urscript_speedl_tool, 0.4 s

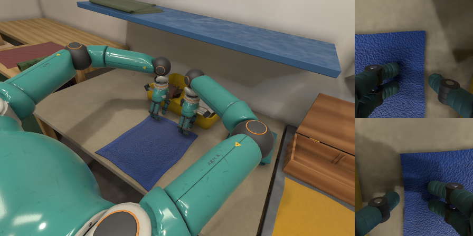R 94 515 575, 3 100 2, -56 3 -83, 32, tips 0 -25 146, 12 24 146, -12 24 147. L -30 516 661, 2 100 2, 56 -3 83, 32, tips 0 25 145, 12 -24 147, -12 -24 147. Base. Camera 1342, 6 62 78, 100 -10 0

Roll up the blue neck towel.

speedl(in_tool([0.000, -0.005, 0.027, 0.01, 0.00, 0.00]), a=5) # right
rq_move(190) # right
set_thumb([0.000, 0.000, 0.000]) # right
set_index([0.000, 0.000, 0.000]) # right
set_middle([0.000, 0.000, 0.000]) # right
speedl(in_tool([-0.001, 0.004, 0.025, -0.01, 0.00, 0.00]), a=5) # left
rq_move(191) # left
set_thumb([0.000, 0.000, 0.000]) # left
set_index([0.000, 0.000, 0.000]) # left
set_middle([0.000, 0.000, 0.000]) # left
set_base([0.000, 0.000, 0.000])
